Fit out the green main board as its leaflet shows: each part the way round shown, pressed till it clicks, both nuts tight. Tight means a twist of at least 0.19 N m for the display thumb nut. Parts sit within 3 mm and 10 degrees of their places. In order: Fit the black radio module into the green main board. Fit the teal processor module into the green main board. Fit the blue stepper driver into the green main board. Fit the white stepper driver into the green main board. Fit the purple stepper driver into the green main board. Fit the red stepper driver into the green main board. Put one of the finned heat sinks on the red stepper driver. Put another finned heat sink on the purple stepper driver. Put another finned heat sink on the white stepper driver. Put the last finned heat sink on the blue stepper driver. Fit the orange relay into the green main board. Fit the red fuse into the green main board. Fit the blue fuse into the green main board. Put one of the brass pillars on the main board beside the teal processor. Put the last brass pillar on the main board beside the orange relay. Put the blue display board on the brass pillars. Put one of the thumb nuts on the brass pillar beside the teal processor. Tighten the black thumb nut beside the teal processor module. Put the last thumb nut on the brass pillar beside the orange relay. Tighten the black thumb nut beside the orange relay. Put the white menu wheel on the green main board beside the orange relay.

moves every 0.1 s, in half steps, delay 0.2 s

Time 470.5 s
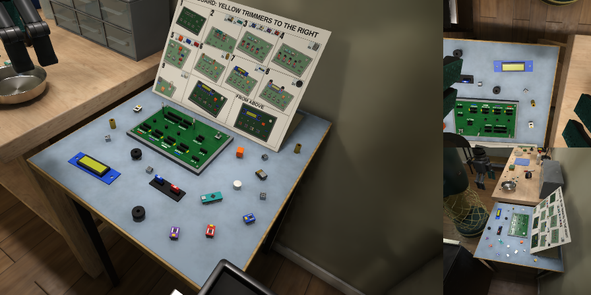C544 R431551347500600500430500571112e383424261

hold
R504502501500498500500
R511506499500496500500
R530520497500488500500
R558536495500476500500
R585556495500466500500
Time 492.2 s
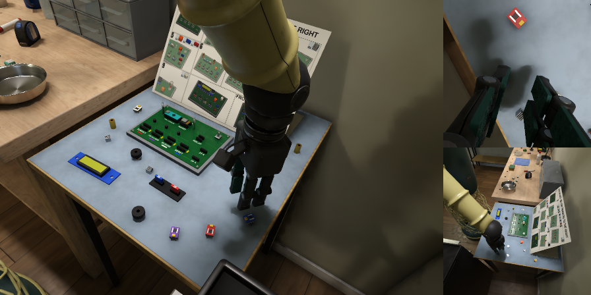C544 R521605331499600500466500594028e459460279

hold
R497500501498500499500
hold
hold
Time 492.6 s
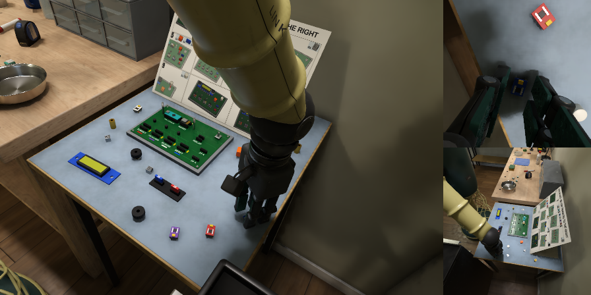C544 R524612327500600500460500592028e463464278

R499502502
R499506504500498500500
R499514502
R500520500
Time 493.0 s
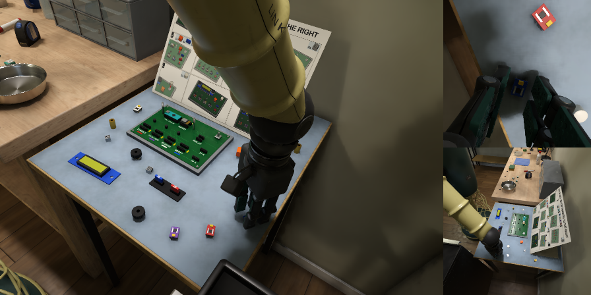C544 R524612326500600499460501592028e462464278

R498518499e511512497
R497510501e508508496
hold
R500500500
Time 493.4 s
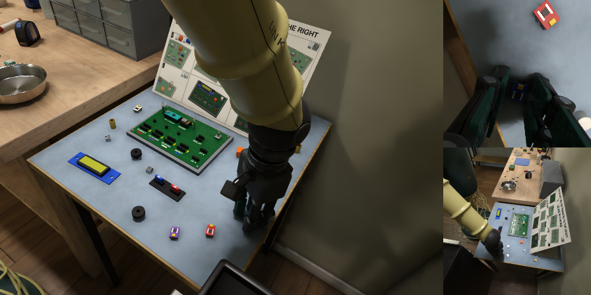C544 R524616327499600499460501591028e464466279

R500500500500500500479
R500500500
hold
hold
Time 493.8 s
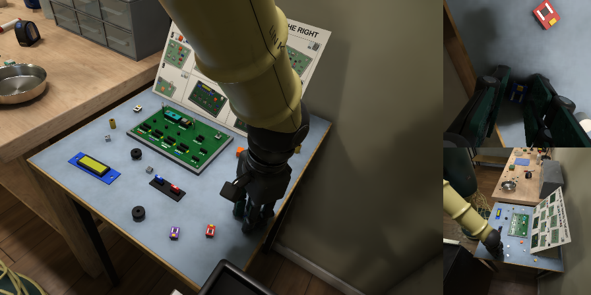C544 R524617327499600499460501591028e465467279

hold
hold
R497476503500496500500
R493456508500488500500
R477456526500464500500
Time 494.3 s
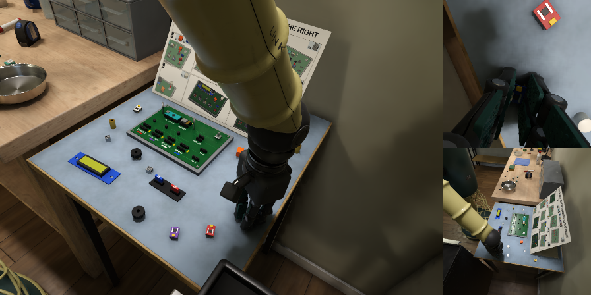C544 R524617327499600499460501591015e465467279

R459474546500436500500
R446490565500414500500
R438498573500402500500
R435500574500396500500e515516492
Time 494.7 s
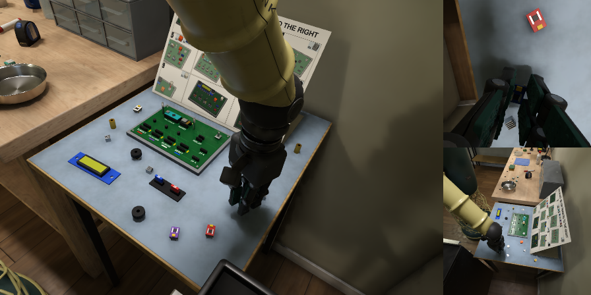C544 R520609332500600499437501577015e462462276

R433498575499396502500e519520491
R435498576501396503500
R435500576501396503500
R435502574502396501500
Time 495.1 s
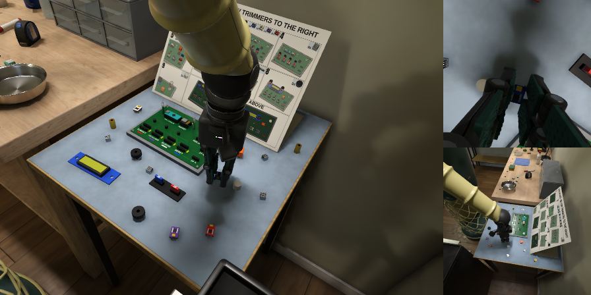C544 R506608348501600499401501512015e464465276

R436500572502398501500
R445500563500412500500e522530511
R457500550500430500500e518528510
R474506530501460503500e512520508
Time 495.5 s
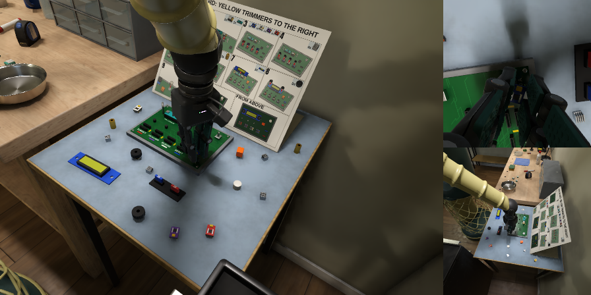C544 R494608362501600500415501447015e468471278

R488512511501484503500e506512506
Re504506501
R500502500
hold
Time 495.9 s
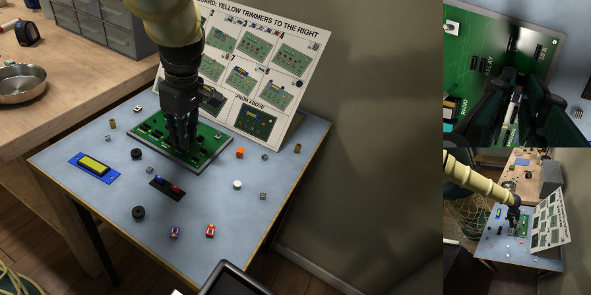C544 R487610371501600500446500416015e471475280

hold
R501502498
hold
R499506497
R498508499
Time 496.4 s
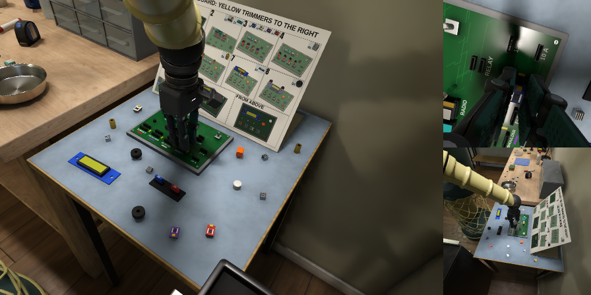C544 R487610371500600500446501416015e471475280

R500512500
R500516500
R500516500
R500514500
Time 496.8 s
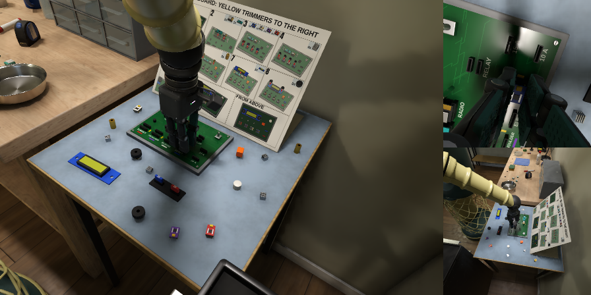C544 R487611371500600500446501416015e471476281

hold
hold
R500502500
R500498500
R500496500
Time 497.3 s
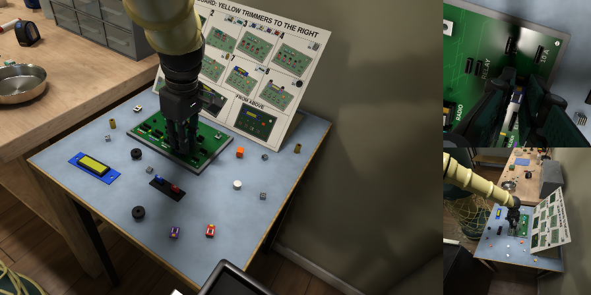C544 R487612371500600501446501416015e471476281

hold
hold
R500496500500500500514
R500496500500500500506
hold
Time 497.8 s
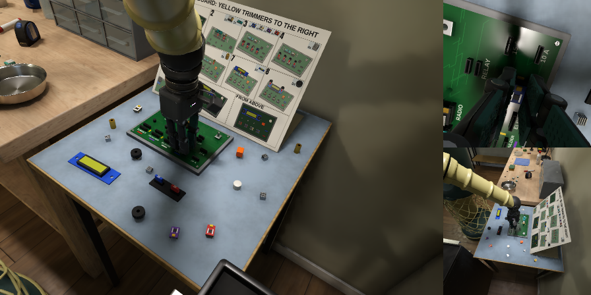C544 R487612371500600500446500416015e471476281

hold
hold
hold
R497488501500502500500
R494466505500506500500
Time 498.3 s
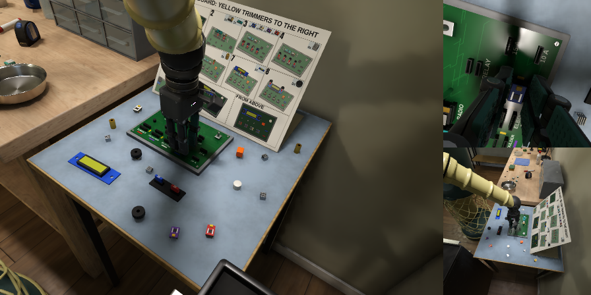C544 R487612371500600500446500416021e471476281

R478454523500522500500
R453458550500550500500e455460551
R428476578498576499500e436456593
R412490594498594499500e416456623
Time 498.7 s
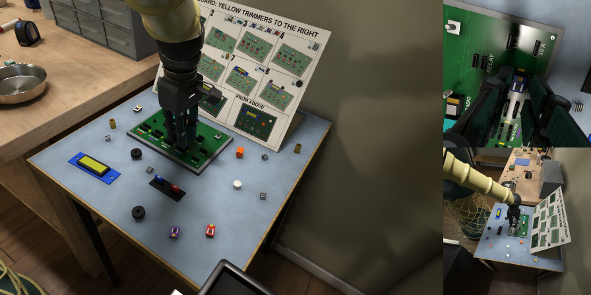C544 R485606373500600501439501420021e468472281

R407498599500604500506e400462632
R406500601501606498500e391472630
R413510590501596498500e398486619
R426530576500582500500e415504606
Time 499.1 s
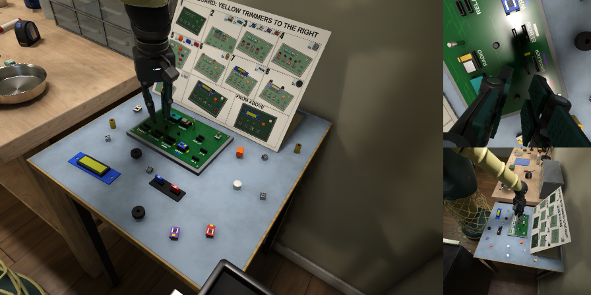C544 R470603389500600500407500465021e451463306

R451542552502558501500
R478540525502528501500
R494526506
hold
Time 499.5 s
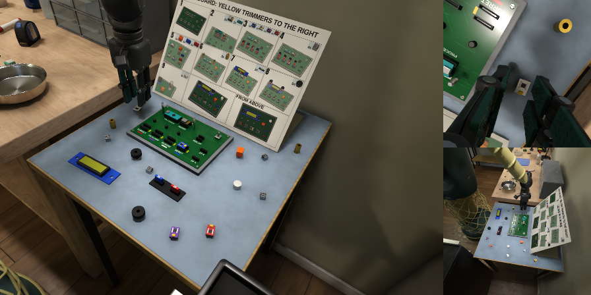C544 R452609408500600499406501534027e433463329

hold
R500500500500500500500
hold
R500502500
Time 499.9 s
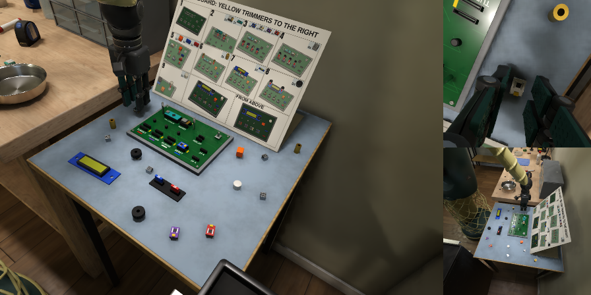C544 R451612409500600499407500537027e432465331

R500504500
R498510499
R498518499
R500520500
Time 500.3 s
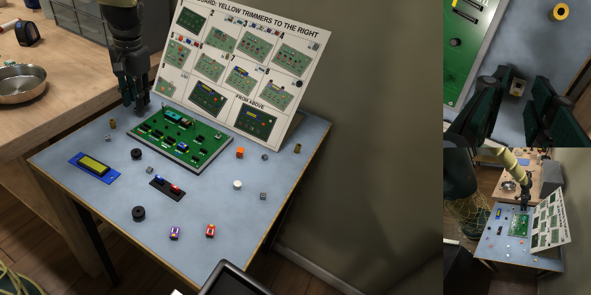C544 R451612409500600499407500537027e433465331

R500514500
R500506500
hold
R500500500500500500479
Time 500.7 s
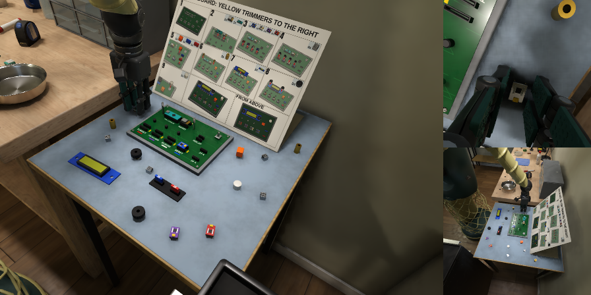C544 R451616409500600499407500537027e433467333

hold
hold
hold
hold
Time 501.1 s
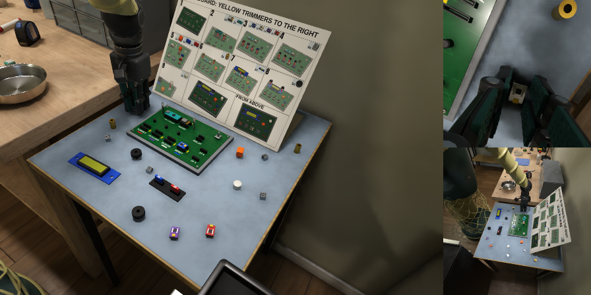C544 R451617409500600499407500537015e433468333

hold
R501476498500502500500
R504456493500510500500
R520458477500536500500
R534476458500566500500
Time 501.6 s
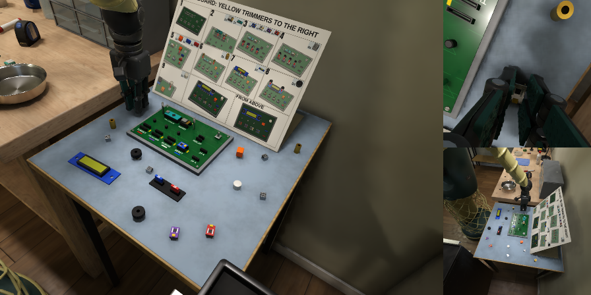C544 R451615409500600499407500538015e433467332

R548488446500588500500
R553496437500600500500
R554498433500604500500
R556500434498604499500e481488500
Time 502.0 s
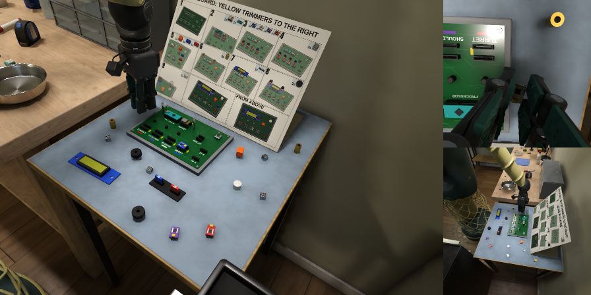C544 R458609401500600499432500573015e428460329

R556500434498604499500
R554498435498602499500
R547498443500590500500
R536500457500570500500
